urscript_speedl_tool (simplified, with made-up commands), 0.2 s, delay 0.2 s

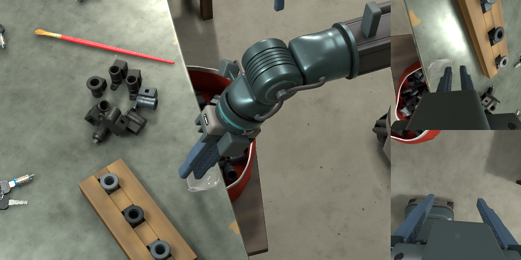R 99 903 911, 0 100 0, -35 0 94, 80. L -47 873 496, -48 87 -11, -85 -49 -20, 14. Camera 1671, -4 84 55, 100 5 0

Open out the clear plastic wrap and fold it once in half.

right: speedl(in_tool([0.000, 0.000, 0.000, 0.00, 0.00, 0.00]), a=5)
right: rq_move(0)
left: speedl(in_tool([0.002, -0.112, -0.096, -0.18, 0.01, 0.01]), a=5)
left: rq_move(86)
